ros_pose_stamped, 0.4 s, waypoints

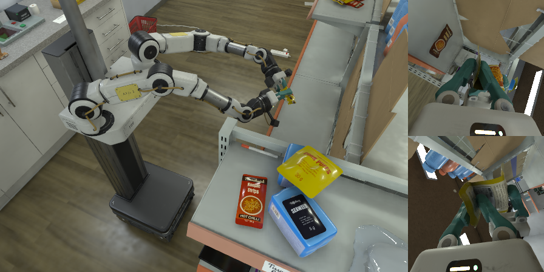R 669 212 246, 64 76 10, -23 31 -92, 1. L 666 241 206, 73 -57 -37, 29 -23 93, 1. Camera 743 -625 961, -30 56 -77, 90 43 -4
right_pose: {position: {x: 0.6693, y: 0.2121, z: 0.2463}, orientation: {x: -0.576, y: 0.346, z: -0.117, w: 0.731}}
right_gripper: {position: 0.0012}
left_pose: {position: {x: 0.6655, y: 0.2409, z: 0.2064}, orientation: {x: 0.744, y: 0.363, z: 0.246, w: 0.504}}
left_gripper: {position: 0.0007}

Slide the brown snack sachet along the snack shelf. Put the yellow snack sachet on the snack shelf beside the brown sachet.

right_pose: {position: {x: 0.6694, y: 0.2122, z: 0.2465}, orientation: {x: -0.577, y: 0.346, z: -0.116, w: 0.731}}
right_gripper: {position: 0.0001}
left_pose: {position: {x: 0.6654, y: 0.2407, z: 0.2063}, orientation: {x: 0.744, y: 0.363, z: 0.246, w: 0.504}}
left_gripper: {position: 0.0000}
